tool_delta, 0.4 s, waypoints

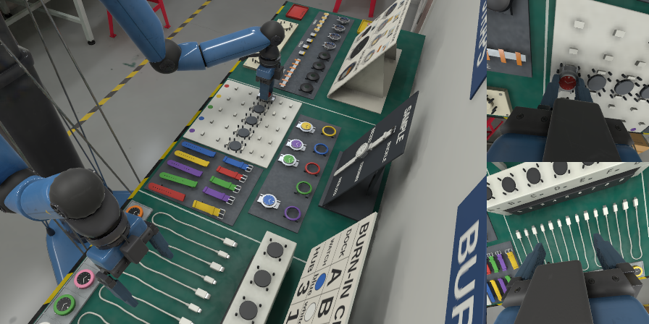R -161 667 267, 33 92 -19, -50 0 -87, 94. L 100 830 982, 0 100 0, -43 0 -90, 33. Camera 858, 2 78 63, 100 -2 0

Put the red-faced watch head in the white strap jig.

L500500500500500500515
